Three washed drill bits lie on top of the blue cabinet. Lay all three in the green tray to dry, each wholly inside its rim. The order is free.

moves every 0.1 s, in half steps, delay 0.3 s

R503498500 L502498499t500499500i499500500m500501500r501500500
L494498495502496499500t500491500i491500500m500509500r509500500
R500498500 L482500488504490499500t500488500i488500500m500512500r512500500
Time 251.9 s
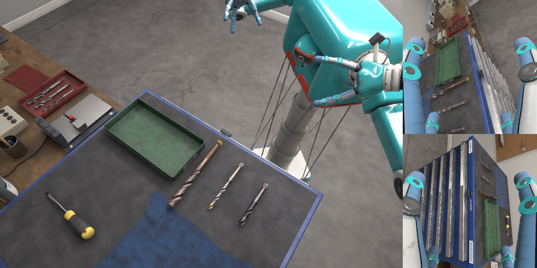C555 R540639473510546412409469473126t500427623i572500623m500572623r428500623e545675557 L579618373422547542541486590126t500573623i573500623m500427623r427500623e639654318

L466502480504484499500t500489500i489500500m500511500r511500500
L453504472506480498500t500492500i489500500m500511500r511500500
L444504466509476499500t500494500i489500500m500511500r511500500
L435504460512470499500t500495500i489500500m500511500r511500500
L431506458512468496500t500495500i489500500m500511500r511500500
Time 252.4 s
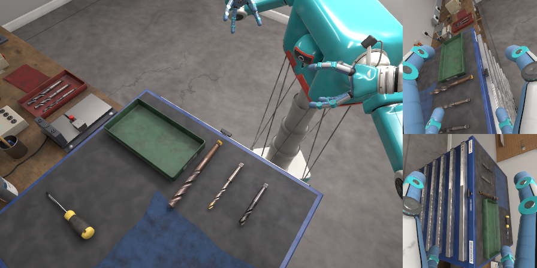C555 R540639473511546412409469473126t500427623i572500623m500572623r428500623e545675557 L573619369419547536532483593107t500560623i560500623m500440623r440500623e639654318

L430508457512468496500t500494500i489500500m500511500r511500500
L434510459512466499500t500492500i489500500m500511500r511500500
L437516464510466497500t500491500i488500500m500512500r512500500
L441520466512468496500t500491500i488500500m500512500r512500500
L444526469513468498500t500491500i494500500m500506500r506500500
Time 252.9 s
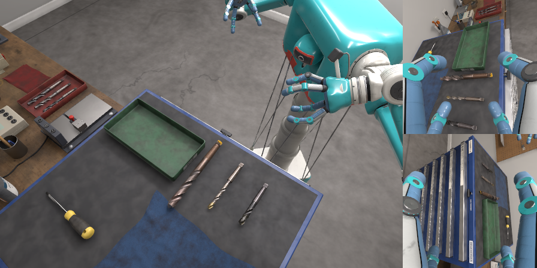C555 R540639473510546412409469473126t500427623i572500623m500572623r428500623e545675557 L554622357413546517504472596081t500551624i544500624m500456624r456500624e640649318

L448528471512468499500t500488500i494500500m500506500r506500500
L448530471512466496500t500493499i497500499m500503499r503500499e496440501
L450530474512466496500t500488496i479500493m500521493r521500493
L453532475512468496500t500495500i499500500m500501500r501500500
L461532479512470496500t500489497i486500495m500514495r514500495
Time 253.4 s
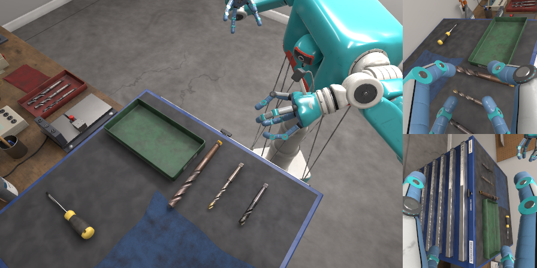C555 R540639473510546412409469473126t500427623i572500623m500572623r428500623e545675557 L538629348413548495474462589053t500535624i531500624m500469624r469500624e639639317

L474532481510470497500t500501501i508500502m500492502r492500502
L482532486510470497500t500503501e490358559
L482536488512470496500e468370569
L479542491514470495500e447410560
L477544489512468496500i502500501m500498501r498500501e436448545
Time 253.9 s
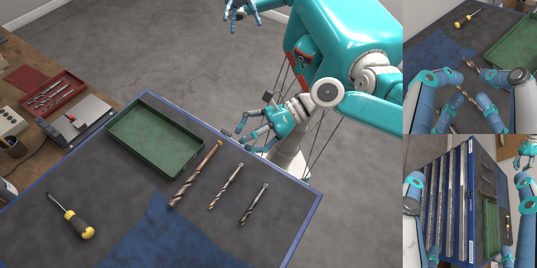C555 R540639473510547412409469473126t500427623i572500623m500572623r428500623e545675557 L528638341418552476450456574031t500525621i520500620m500480620r480500620e636612322

L480544489512468496500e435468536
L487542495513468498500e441486527
L493540497513466498500e445498519
L500540500512466496500e450506513
L504540502512468496500e454510511
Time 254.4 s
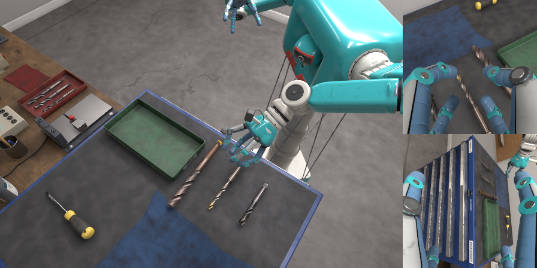C555 R540639473510547412409469473126t500427623i572500623m500572623r428500623e545675557 L522651337431559458428450548045t500529623i529500623m500471623r471500623e623589337

L505540504512468496500e457514508
L505538504510470497500e459516507
L504540499509472496500e461522503
L502542496509476496500e465524503
L498546494506484498500e468522503
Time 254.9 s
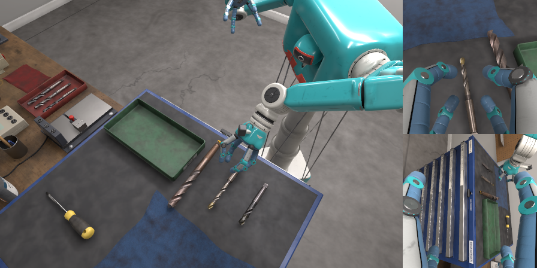C555 R540639473510546412409469473126t500427623i572500623m500572623r428500623e545675557 L522663337448567446416449518046t500530623i529500623m500471623r471500623e609591341

L495544493503492500500
L497536492
L497526492
L499514496502500499500
hold
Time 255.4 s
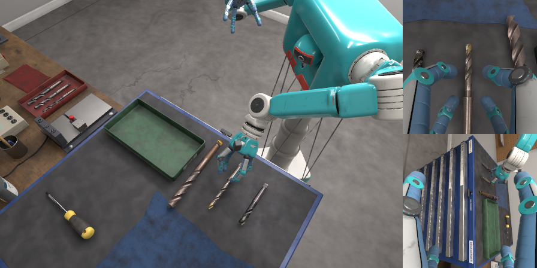C555 R540639473510546412409469473126t500427623i572500623m500572623r428500623e545675557 L522675336459571442413450501045t500530623i529500623m500471623r471500623e599596343

hold
hold
hold
L503496500
L503494500
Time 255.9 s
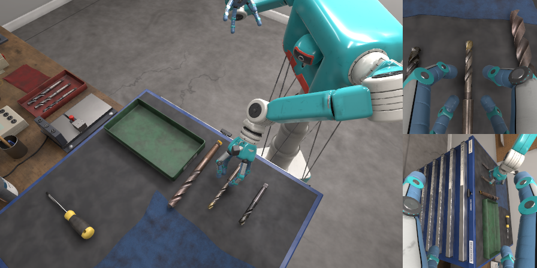C555 R540639473511546412409469473126t500427623i572500623m500572623r428500623e545675557 L521678335459571443413450501045t500530623i529500623m500471623r471500623e597598343

L503494500
hold
hold
hold
L504502499
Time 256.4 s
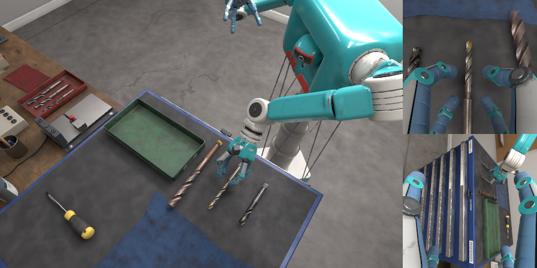C555 R540639473511546412409469473126t500427623i572500623m500572623r428500623e545675557 L521678335459571443413450501045t500530623i529500623m500471623r471500623e598598343

L506506501498502501500
L507508503498504501500
L507508503500504500500
L507508500500504500500
L507508500
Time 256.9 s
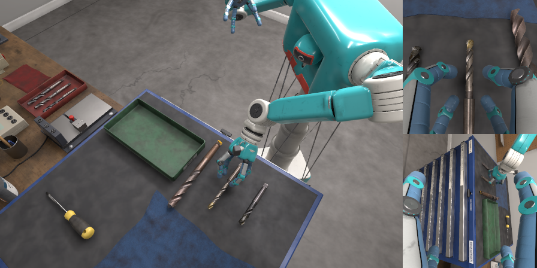C555 R540639473511546412409469473126t500427623i572500623m500572623r428500623e545675557 L522679335458570443413450502045t500530623i529500623m500471623r471500623e598598343

L504510499
L503510500
L501508502
L501508502
L502508499
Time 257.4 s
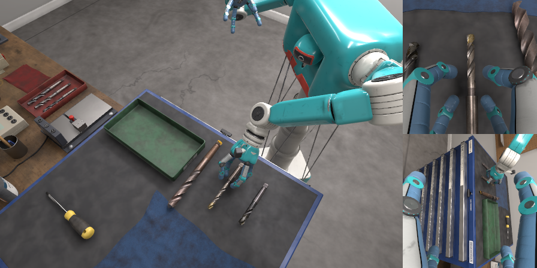C555 R540639473511546412409469473126t500427623i572500623m500572623r428500623e545675557 L523682335457570444414450504045t500530623i529500623m500471623r471500623e597599342

L502508499
L501508502
L501508502
L503498500
L502496499
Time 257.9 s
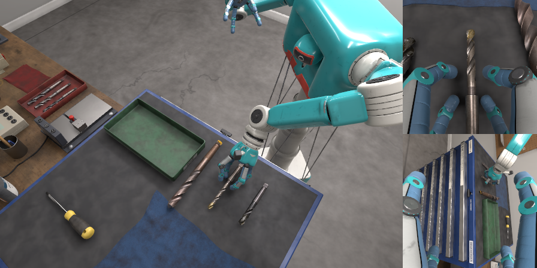C555 R540639473511546412409469473126t500427623i572500623m500572623r428500623e545675557 L523685335457570444414450504045t500530623i529500623m500471623r471500623e596600342

Lm500498500
hold
hold
hold
Li499500500r501500500
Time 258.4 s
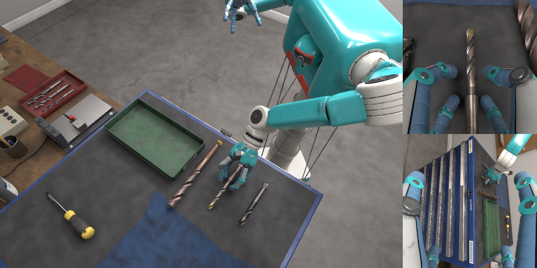C555 R540639473511546412409469473126t500427623i572500623m500572623r428500623e545675557 L523685335457570444414450504045t500530623i529500623m500472623r471500623e596600342

L504498502t500496500i495500500m500504500r505500500
L504500502i495500500
L504500502t500496500i495500500m500504500r505500500
L504500502t500496500i494500500m500504500r505500500
L504502502t500496500i495500500m500504500r505500500
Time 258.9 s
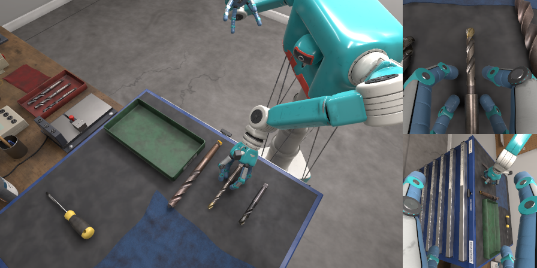C555 R540639473511546412409469473126t500427623i572500623m500572623r428500623e545675557 L523685336457570444414450504042t500528623i527500623m500473623r474500623e596600342

L504502502t500496501i494500500m500504501r506500500
L504500502t500496501i494500500m500504501r506500500
Lt500495500i494500500m500504500r504500500
Lt500494500i494500500m500499500r500500499
L501500502t500494500i494500500r500500499
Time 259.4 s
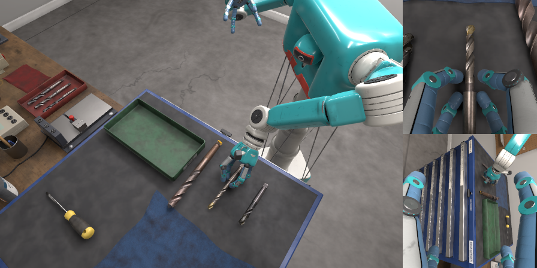C555 R540639473511546412409469473126t500427623i572500623m500572623r428500623e545675557 L524686336457570444414450504029t500521623i519500624m500479623r480500624e595600343

Lt500494500i494500500m500499500
L502500503t500494499i494500499
Lt500494499i493500499
L504502502t500495500i494500500m500499500
Lt500496500i495500500
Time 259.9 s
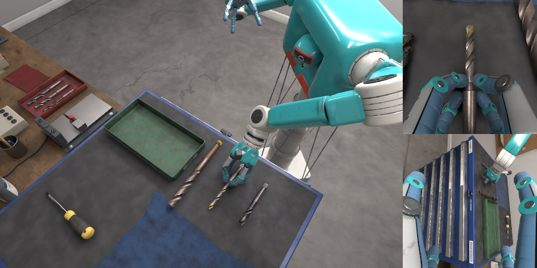C555 R540639473511546412409469473126t500427623i572500623m500572623r428500623e545675557 L524686336457570443414450504020t500513624i511500624m500480623r480500624e595600343

Lt500495500
Lt500498499i496500498m500501500r502500499
Lt500496497i492500495m500505498r506500497
Lt500482487i472500479m500525486r526500485
Lt500470473i459500454m500540466r541500464
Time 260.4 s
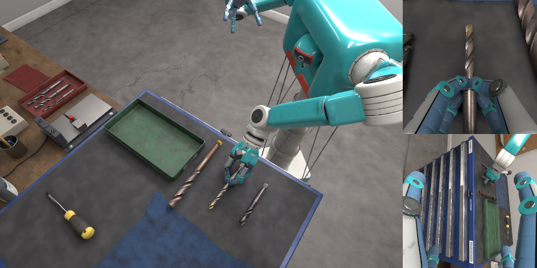C555 R540639473511546412409469473126t500427623i572500623m500572623r428500623e545675557 L524686336457570443414450504014t500508624i507500625m500480623r481500623e595600343

L501500502t500466464i456500437m500544452r546500449
Lt500469466m500543453r545500450
Lt500470468m500542455
Lr544500451
L501498502i457500438
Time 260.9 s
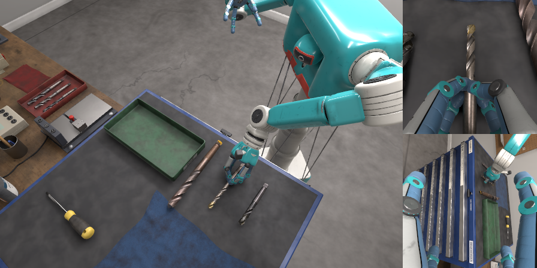C555 R540639473511546412409469473126t500427623i572500623m500572623r428500623e545675557 L524687336457570443414450504006t500503620i505500623m500484621r483500622e595600343

L503486500500502500500
L502468499498502504500t500471471i457500443m500541458r543500455
L502446499495504506500t500475477i460500454m500537467r540500464
L504436499493508507500t500478481i462500461m500534473r537500470
L509446496496518508500t500476479i461500457m500536470r539500467
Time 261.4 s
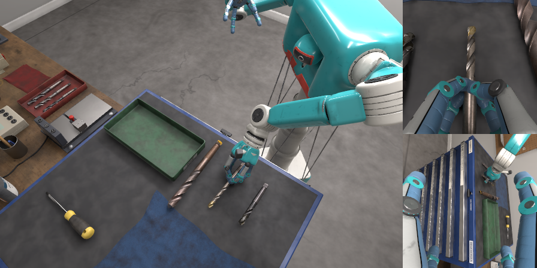C555 R540639473511546412409469473126t500427623i572500623m500572623r428500623e545675557 L524685337456570443414449505006t500503620i505500623m500484621r483500622e595600343

L514464492500528507500t500473474i459500449m500539463r542500460
L517480490502532506500t500471470i457500442m500542457r544500454
L517490490503534505500t500470468i457500439m500542455r545500451
L517494493503536505500
L517494493503536505500
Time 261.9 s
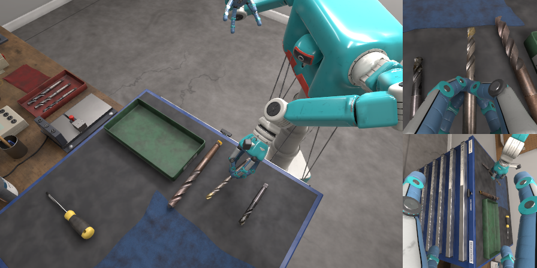C555 R540639473511546412409469473126t500427623i572500623m500572623r428500623e545675557 L526673335443565450419444520006t500503620i505500623m500484621r483500622e608597337

L517494490503536505500
L515494490502536506500
L516494491502534506500
L516494491503534505500
L515494490503536505500
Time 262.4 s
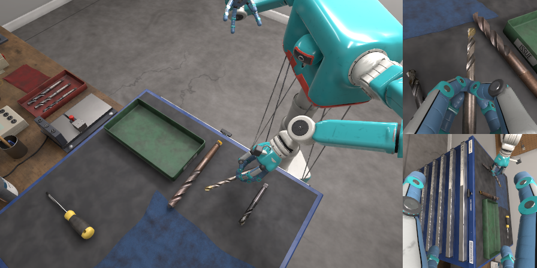C555 R540639473511546412409469473126t500427623i572500623m500572623r428500623e545675557 L529672333427563474433440543005t500503620i505500623m500484621r483500622e628607325

L515494490502536506500e543532494
L515494490502532506500
L513494491501530504500
L512492489501530504500e522526497
L512494486501530504500e515542494
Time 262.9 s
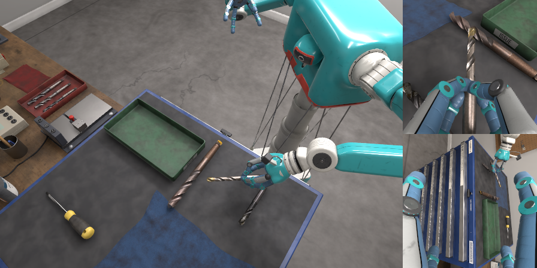C555 R540639473511546412409469473126t500427623i572500623m500572623r428500623e545675557 L533672331420560502453436560005t500503620i505500623m500484621r483500622e644620320

L514494488501532504500m499542455
L515494490501534504500m499542455
L513494494502536506500m499542455
L508494494502536506500m499542455r544501451
L498494497501530504500m499542455r544501451
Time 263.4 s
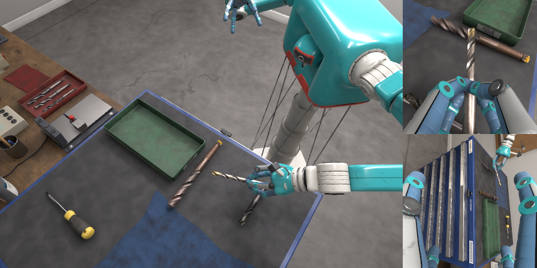C555 R540639473511546412409469473126t500427623i572500623m500572623r428500623e545675557 L537671329422557526474433570005t500503620i505500623m500484621r483500622e649629319

L482494503500520503500m499542455r544501451
L467496509498512504500m499542455r544501451
L455496512496510505500m499542455r544501451
L441494517496508505500m499542455r544501451
L427494525495504503500m499542455r544501451
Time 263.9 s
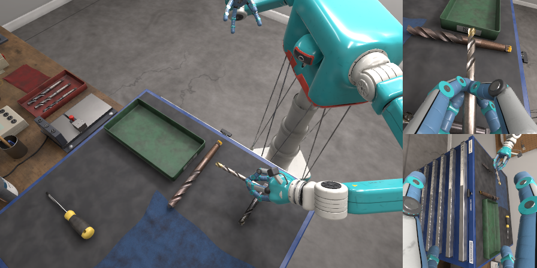C555 R540639473510546412409469473126t500427623i572500623m500572623r428500623e545675557 L535671329429553547496431572005t500503620i505500623m500484621r483500622e645641318

L417494532493500505500m499542455r544501451
L415492539492498503500m499542455r544501451
L415490546493496500500m499542455r544501451
L414488549493494500500m499542455r544501451
L415488553493494500500m499542455r544501451
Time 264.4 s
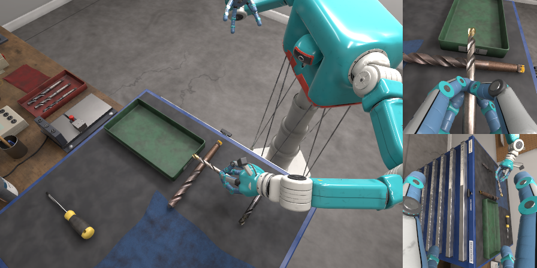C555 R540639473510546412409469473126t500427623i572500623m500572623r428500623e545675557 L515672336430553548502435576005t500503620i505500623m500484621r483500622e627645317

L416490555493494500500m499542455r544501451
L416490555493494500500m499542455r544501451
L418490553494494499500m499542455r544501451
L418490553494492499500m499542455r544501451
L417490552492492499500m499542455r544501451
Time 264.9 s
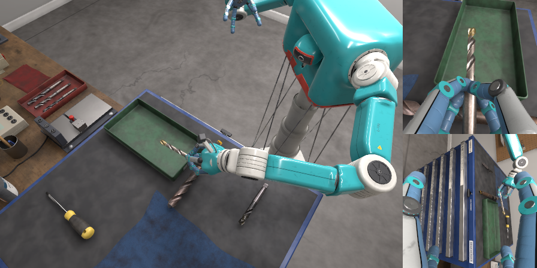C555 R540639473510547412409469473126t500427623i572500623m500572623r428500623e545675557 L491671351429557541498440580005t500503620i505500623m500484621r483500622e603648322

L417490552492494499500m499542455r544501451
L419492552494494499500m499542455r544501451
L423492550494494499500m499542455r544501451
L431494544494494499500m499542455r544501451
L442502536494494499500m499542455r544501451
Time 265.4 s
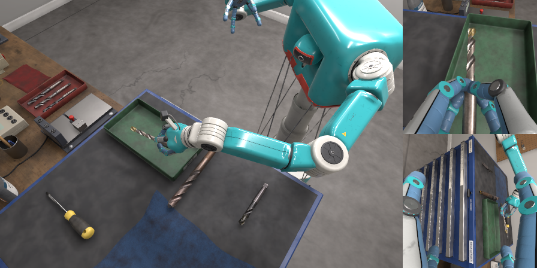C555 R540639473510546412409469473126t500427623i572500623m500572623r428500623e545675557 L469670364429561534493446584005t500503620i505500623m500484621r483500622e579647336

L456516528m499542455r544501451
L474522519498498501500m499542455r544501451
L489526508m499542455r544501451
L498518501m499542455r544501451
L503508500m499542455r544501451
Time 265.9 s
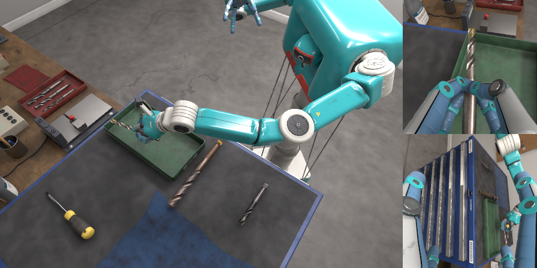C555 R540639473510546412409469473126t500427623i572500623m500572623r428500623e545675557 L451672375428564527488450586005t500503620i505500623m500484621r483500622e562644355

Lm499542455r544501451
Lm499542455r544501451
Lm499542455r544501451
Lm499542455r544501451
L503496500m499542455r544501451
L504500502m499542455r544501451
L505504504498500501500m498542455r544501451
L507506503m498542455r544501451
